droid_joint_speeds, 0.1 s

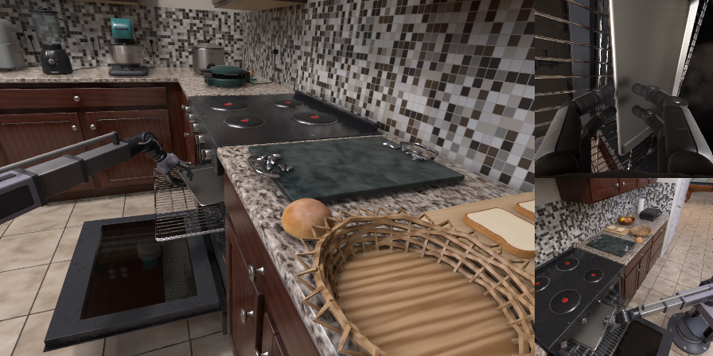R joints -2 117 165 -24 -62 44, 931 -52 53, 49 -34 -80, 66 -46 60, 24, tips 18 -20 147, 18 20 147, -18 20 147, -18 -20 147. Torso joints 484. Camera 11 -863 658, 82 37 -44, 43 -90 5

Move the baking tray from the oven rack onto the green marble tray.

[0.08, 0.047, 0.047, 0.34, -0.29, -0.22, 0.81, 0.000, 0.000, 0.000, 0.000, 0.000, 0.000, 0.000, 0.000, 0.000, 0.000, 0.000, 0.000, 0.000]
